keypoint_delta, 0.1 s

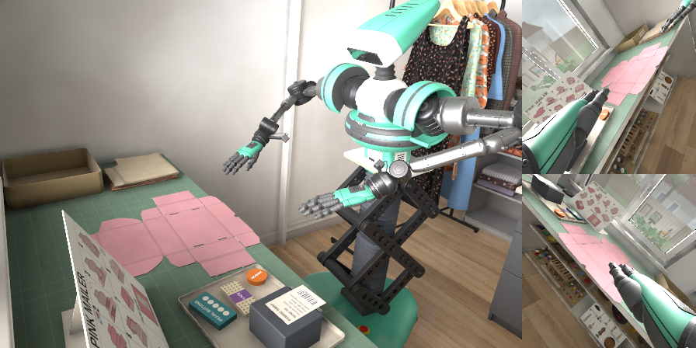R -36 601 1392, -14 98 -17, -62 -22 -75, 30, tips 55 104 74, 27 144 96, 5 153 102, -18 145 97, -40 122 87. L 223 544 951, -24 97 0, 97 24 0, 29, tips 55 -104 74, 27 -143 97, 5 -153 102, -18 -145 97, -39 -120 88. Base. Camera 1440, 1 39 92, 100 -3 0

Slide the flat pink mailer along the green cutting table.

R497502501504500502498498495t500500500i500500501m500500500r501499501l500501498 L497500501500501499500501499t499500500i500501501l500498497 B516487507
